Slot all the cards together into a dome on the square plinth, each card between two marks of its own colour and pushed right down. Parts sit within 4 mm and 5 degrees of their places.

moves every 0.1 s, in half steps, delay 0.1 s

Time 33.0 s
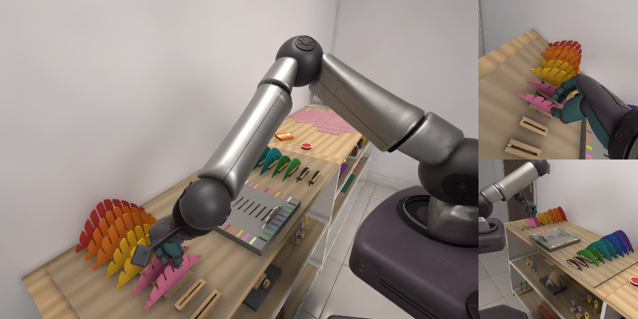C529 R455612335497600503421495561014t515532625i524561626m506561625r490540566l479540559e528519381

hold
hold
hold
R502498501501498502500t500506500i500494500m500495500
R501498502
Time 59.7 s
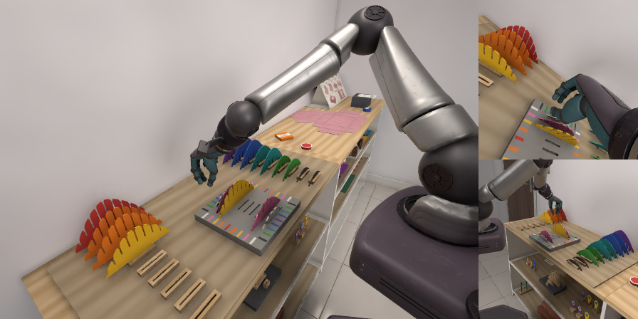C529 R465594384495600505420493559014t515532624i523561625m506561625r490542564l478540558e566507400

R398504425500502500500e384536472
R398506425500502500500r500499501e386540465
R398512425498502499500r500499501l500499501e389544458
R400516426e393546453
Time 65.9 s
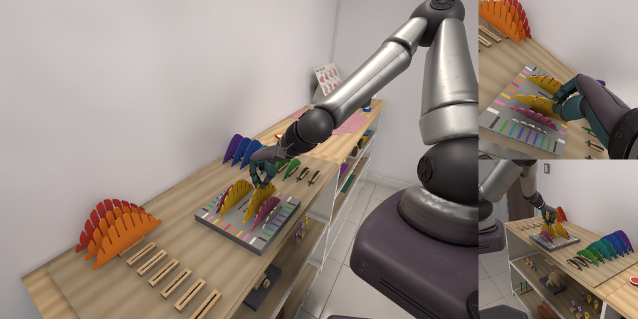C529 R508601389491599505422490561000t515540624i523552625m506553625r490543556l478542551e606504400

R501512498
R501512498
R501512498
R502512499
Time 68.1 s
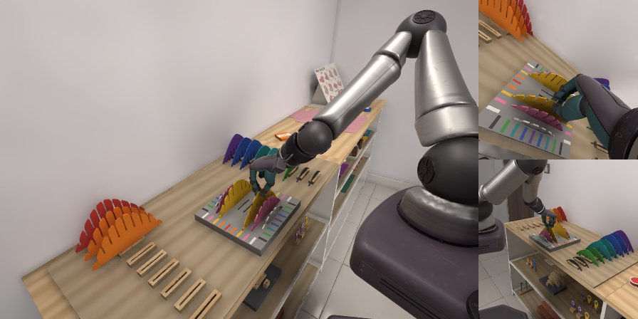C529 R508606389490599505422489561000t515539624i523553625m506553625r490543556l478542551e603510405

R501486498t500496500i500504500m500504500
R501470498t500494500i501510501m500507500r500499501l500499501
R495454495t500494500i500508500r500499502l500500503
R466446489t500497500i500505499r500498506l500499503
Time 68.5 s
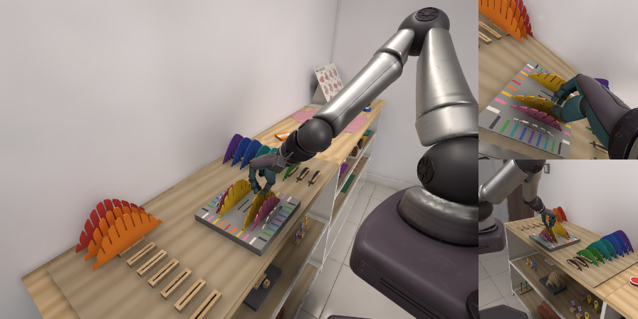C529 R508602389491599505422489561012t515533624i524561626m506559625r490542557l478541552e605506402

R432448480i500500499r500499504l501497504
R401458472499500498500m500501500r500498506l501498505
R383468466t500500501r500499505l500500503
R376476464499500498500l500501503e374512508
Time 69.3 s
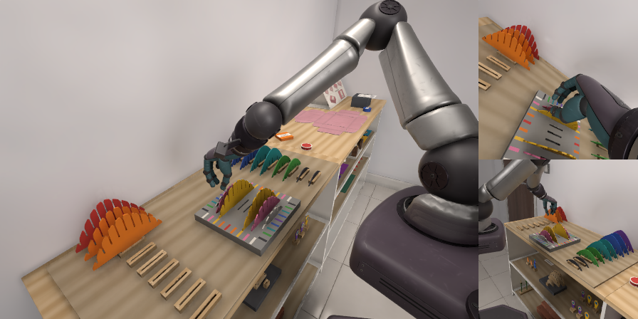C529 R471592379493600504421492561014t515532625i524561625m506561625r490540566l478539559e570506400

R373496463499500498500l501500500e381542481
R375498462499500498500e383546475
R375502462e388548469
R376506464499500498500e389552460
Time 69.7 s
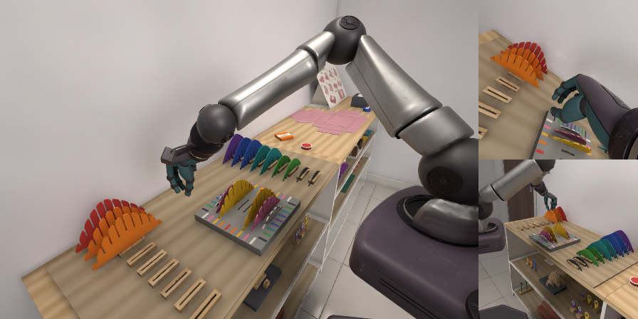C529 R452592374495600504421494561014t515532625i524561625m506561625r490540566l479539559e549514396

R376510466e393556453
R378514466e398560448
R387520467500500500500e406562445
R406530474
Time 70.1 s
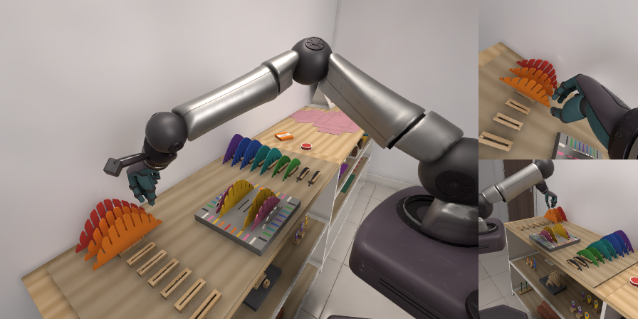C529 R427595367497600503421495561014t515532625i524561625m506561625r490540566l479539559e531524388

R431540482
R460544490
R484540494
R498526499
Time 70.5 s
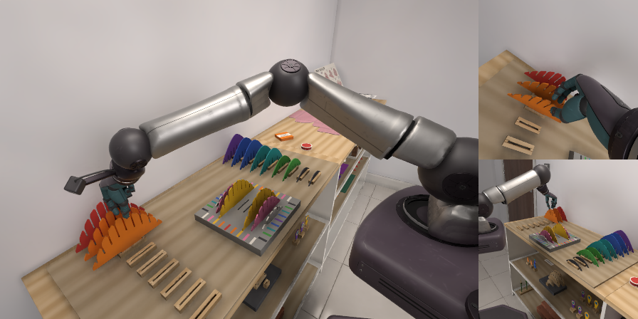C529 R418601364497600503421495561014t515532625i524561625m506561625r490540566l479539559e523531382

R502512499
hold
hold
hold
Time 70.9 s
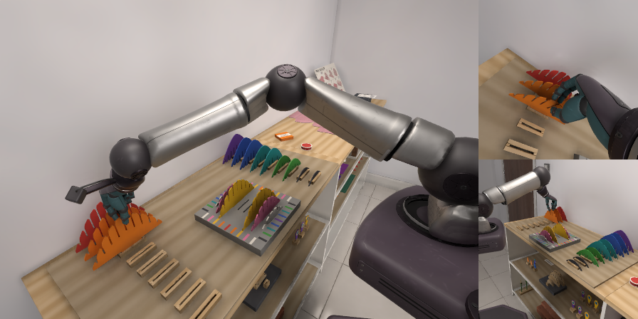C529 R418604364496600504421495561014t515532625i524561625m506561625r490540566l479539559e522532382

R504496499t500506500i500496500m500495500
R504496499498498501500
Rt500506500i500495500m500495500
Rt500506500i500495500m500495500
Rt500506500i500495500m500495500
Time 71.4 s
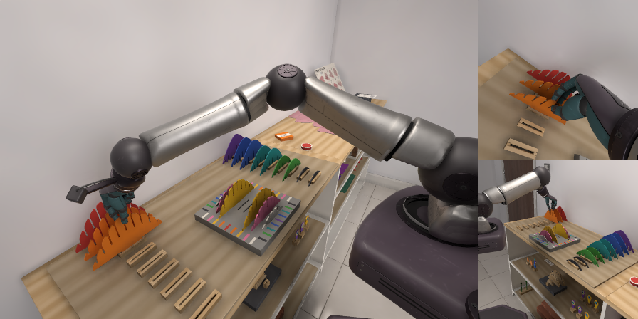C529 R418604364496600503421495561003t515538625i524556625m506556625r490540566l479539559e523531383

R502496501t500503500i500495500m500495500
R502488501t501507497i499498499m500498498
R502480501t501514495i498496498m500496497r500500498l500500498
R502466499501500502500t502520491i498494496m499493495r500500497e504492501
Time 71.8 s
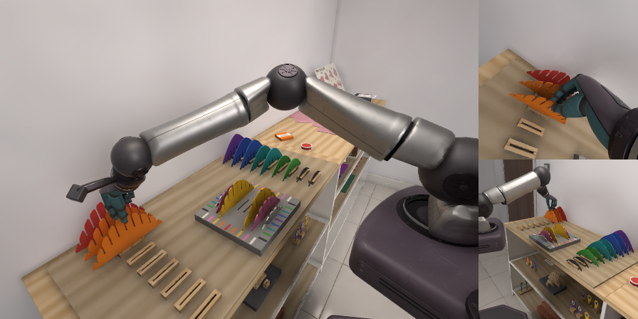C529 R418602364496600503421495561000t515540625i524554626m506554625r490540566l479539559e523531383

R504458499i498492497l501500497e506488500
R504466499t502518493m499491496r500500497
Ri498491497r500500497l501501498
Rl500500498
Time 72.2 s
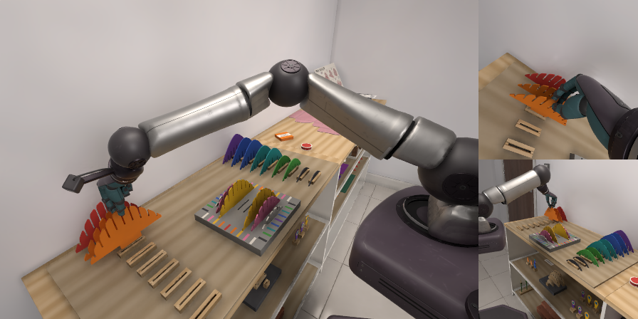C529 R418597364495600503421495561000t515541624i524554625m506554625r490540562l479539556e524529383

Rr500500497l500500498
hold
Rr500501497l500501498
R509488502
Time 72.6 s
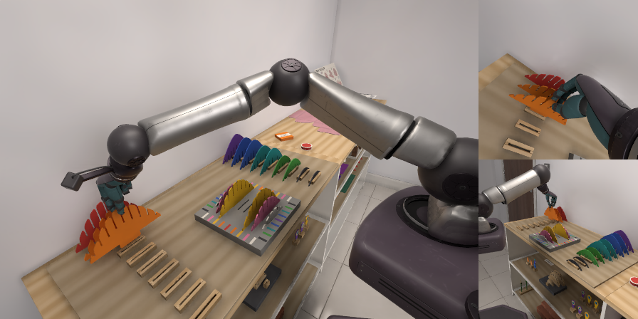C529 R418597364495600503421495561000t515541624i524554625m506554625r490540559l479540554e524529383

R519472507
R538454516r499501498l500501498
R564442528e555454534
R587440538e576446547
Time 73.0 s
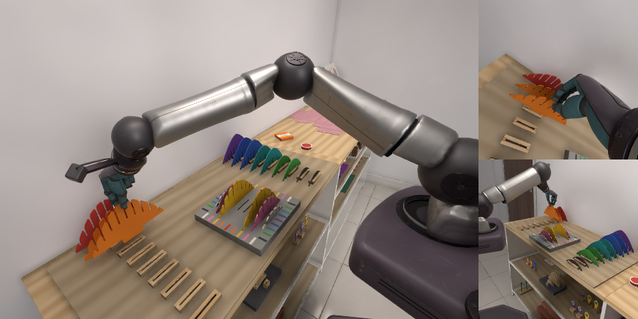C529 R423591367495600503421494560000t515541624i524554625m506554625r490541557l478541551e529524386

R604440546r500502499l500501499e593442551
R611444548e605440548
R616448551e611442542
R620454551500500500500e618444536
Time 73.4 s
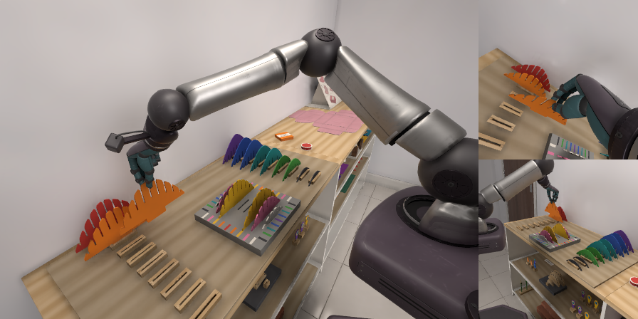C529 R441581375495600503421494561000t515541624i524554625m506554625r490543556l478542551e547513394

R623458553e623448530
R623462553e627454525
R623468553500500500500e630462518
R623474553e634468510
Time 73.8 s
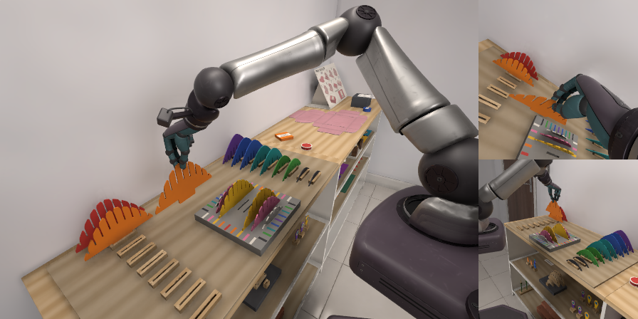C529 R464574385494600503421493561000t515541624i524554625m506554625r490543556l478542551e569504399

R625480554e637476505
R625490554500500500500e637486501
R625504554e634498498
R613530547e616508499
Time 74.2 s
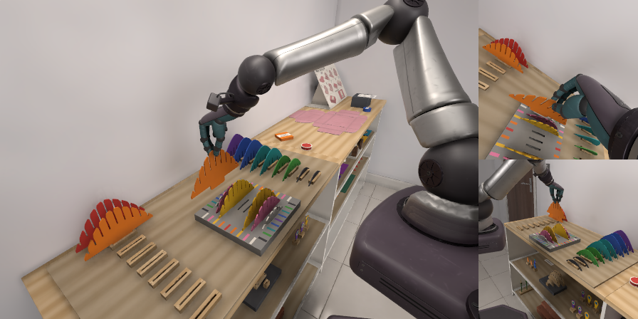C529 R483573394494600503421493561000t515541624i524554625m506554625r490543556l478542551e593501399

R592560539500500500500e585518505
R561580525e544524515
R532586512e508528523
R513576503e486528525
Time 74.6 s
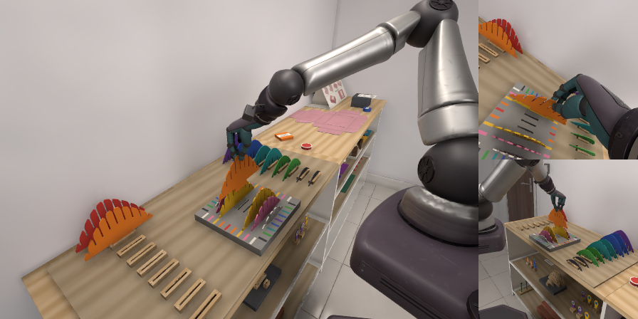C529 R495585399494600503421493561000t515541624i524554625m506554625r490543556l478542551e604505401

R504562499
R501540498
R501520498
hold
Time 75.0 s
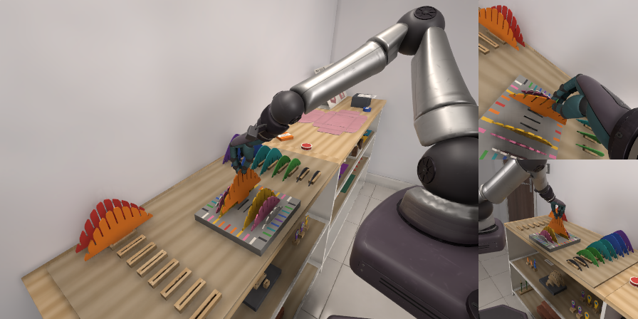C529 R496593399494600503421493561000t515541624i524554625m506554625r490543556l478542551e601508404

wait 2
R502502499
R502506499
R500510500501502502500
R499512498
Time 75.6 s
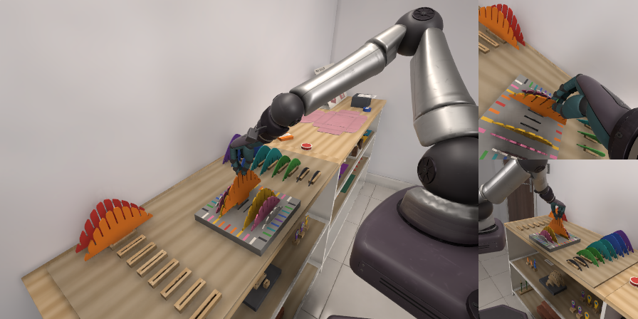C529 R496595399494600503421493561000t515541624i524554625m506554625r490543556l478542551e600509405

R499512498
R501512498
R502512499
R502512499
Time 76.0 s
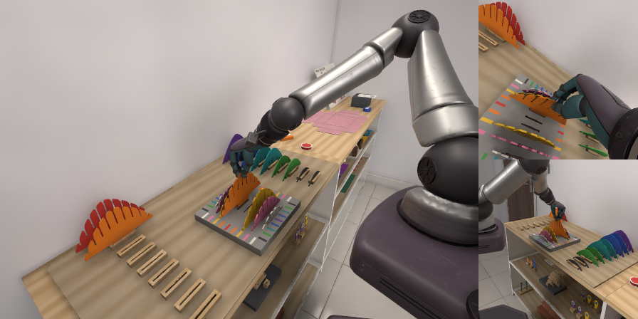C529 R495597399493600504421492561000t515541624i524554625m506554625r490543556l478542551e599510406

R502512499
R502512499
R502512499
R502514499
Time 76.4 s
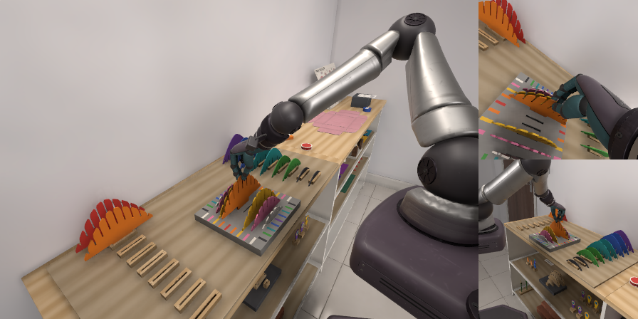C529 R495599399493600504421492561000t515541624i524554625m506554625r490543556l478542551e599511407

R501514498
R501516498
R501516498
R502516499
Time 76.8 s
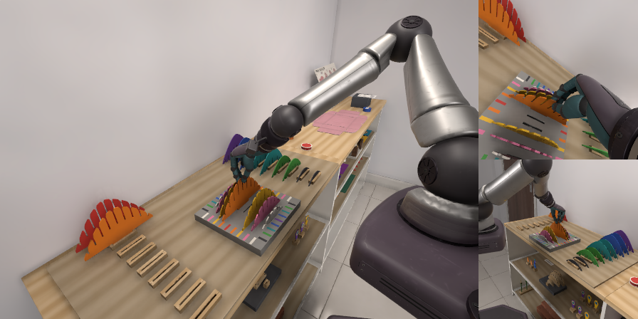C529 R495601399493600504421492561000t515541624i524554625m506554625r490543556l478542551e598513408

R502512499
hold
hold
R502498499
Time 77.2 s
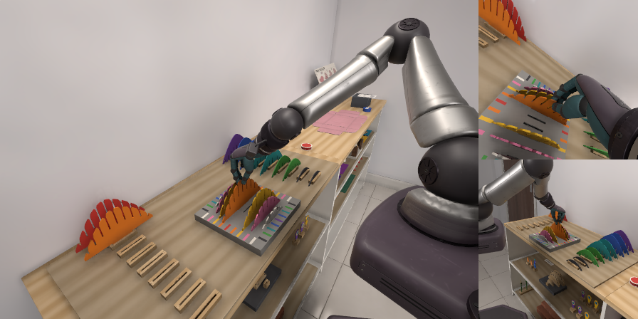C529 R495602399493600504421492561000t515541624i524554625m506554625r490543556l478542551e597513408

Rt502517494i497491496m499491495
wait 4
Rt501509497i499496498m500496498
R504498499t500499500i500499500m500499500
R502494499t500498500i500502500m500502500
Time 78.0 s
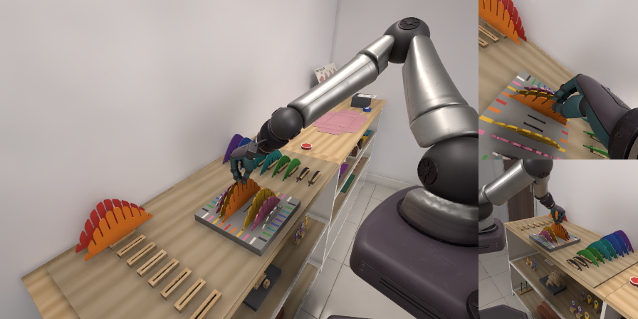C529 R495602399493600504421492561000t515541625i523554625m505554625r490543556l478542551e598513408

R502486499t500496500i500504500m500504500
R500470500t500492499i500509500m500508499r500499502l500499501
R495456495i500507500r500497503l501497503
R467450486t500495500i501503500m501503500r500499505l500499504
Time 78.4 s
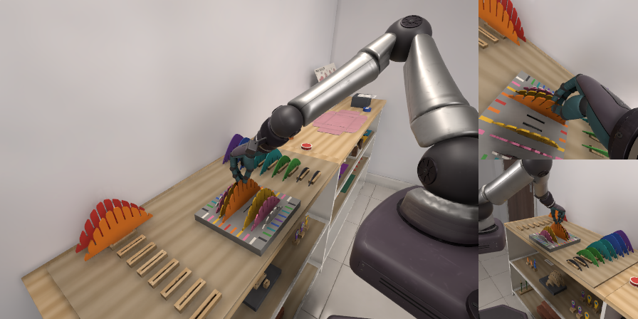C529 R495599399493600504421492561010t515535624i523560625m505560625r490542557l478542551e599510406

R436452478t500499500r500499504l501498505
R404462469r500501505l501499506e409498501
R388472463r500499505l501499504e389508504
R380482459r500499504e378518501
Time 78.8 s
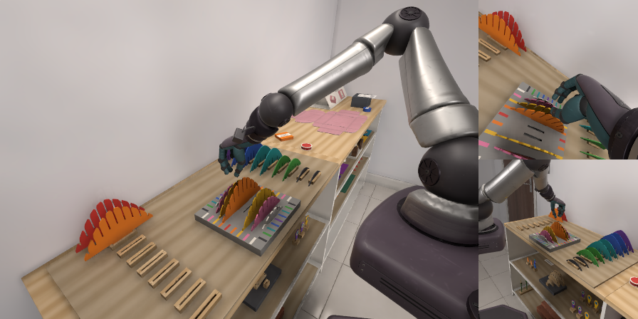C529 R484591396493600503421492561014t515532624i524561625m506561625r490541562l479539557e586508405

R378488457502500499500l500500501e374522494
R378492457r500500501l500500501e374528488
R378496457501500498500e377534483
R379500459e379538476
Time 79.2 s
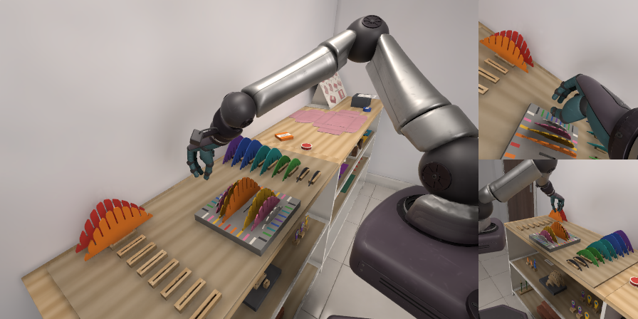C529 R462590389494600504421493561014t515532624i524561625m506561625r490540566l479539559e564513404

R379502459e383542468
R379506459500498500500e385544461
R379508459e390546454
R379512461e392550447
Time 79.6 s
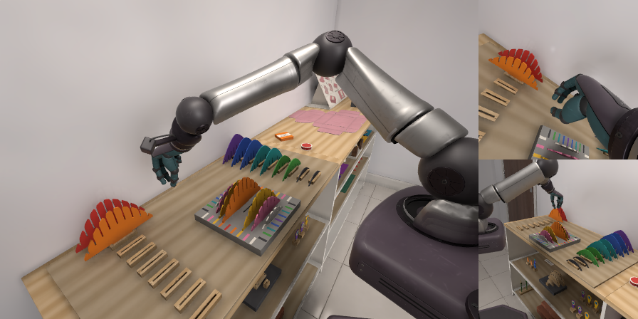C529 R440590382496600504421494561014t515532624i524561625m506561625r490540566l479539559e544520397

R381516461500500500500e394558440
R385520461e399564435
R392526464
R413536472
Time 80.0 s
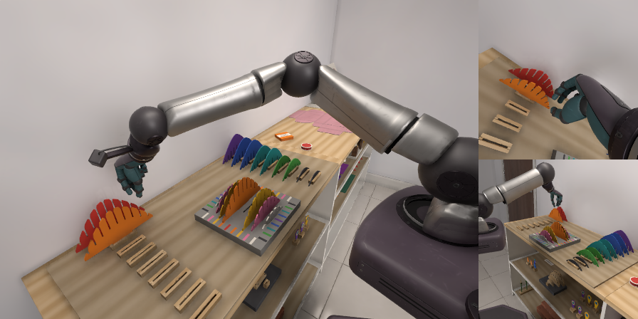C529 R417594374497600503421495561014t515532624i524561625m506561625r490540566l479539559e526530386

R436544480
R466546489
R486540496
R498526499
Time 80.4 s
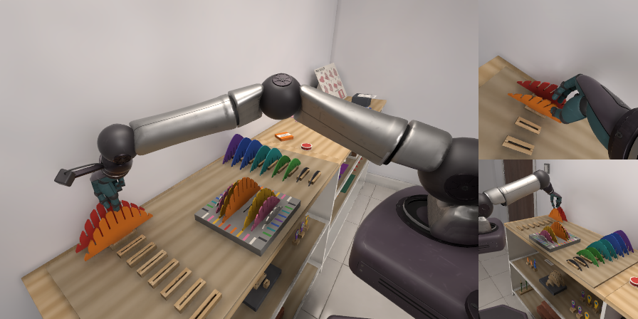C529 R409601371496600504421495561014t515532624i524561625m506561625r490540566l479539559e519537380

R502512499
hold
hold
hold
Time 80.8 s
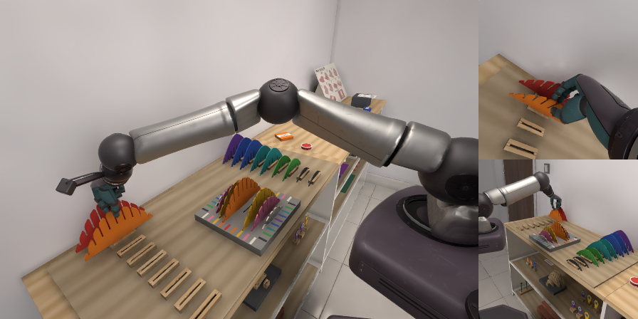C529 R408604371496600504421495561014t515532624i524561625m506561625r490540566l479539559e518538380

hold
R502494501t500505500i500496500m500495500
hold
R502494501i500496500m500495500
Rt500505500i500495500m500495500
Rm500495500
